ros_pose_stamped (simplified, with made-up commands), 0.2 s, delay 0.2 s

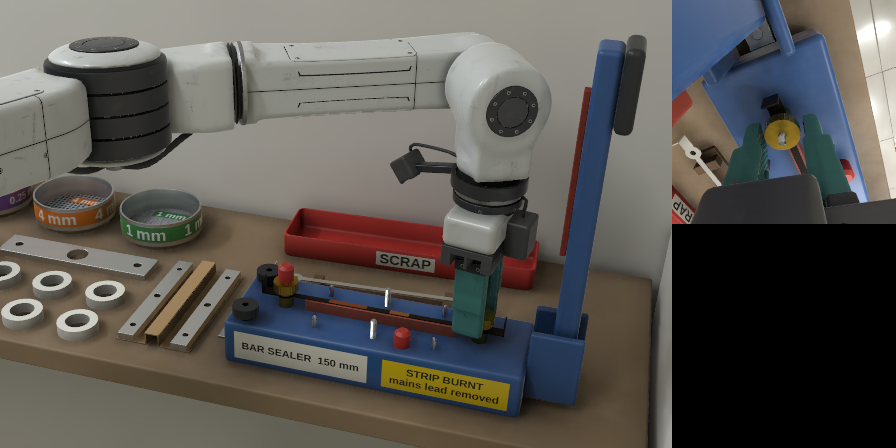R 738 -481 80, 0 0 -100, -93 36 0, 30. Camera -92 -416 618, 88 8 -48, 10 -99 3
pose: {position: {x: 0.7384, y: -0.4812, z: 0.0797}, orientation: {x: -0.567, y: 0.824, z: -0.001, w: 0.000}}
gripper: {position: 0.0299}

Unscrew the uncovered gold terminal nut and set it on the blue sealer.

pose: {position: {x: 0.7421, y: -0.4837, z: 0.0797}, orientation: {x: -0.299, y: 0.954, z: 0.000, w: -0.001}}
gripper: {position: 0.0189}
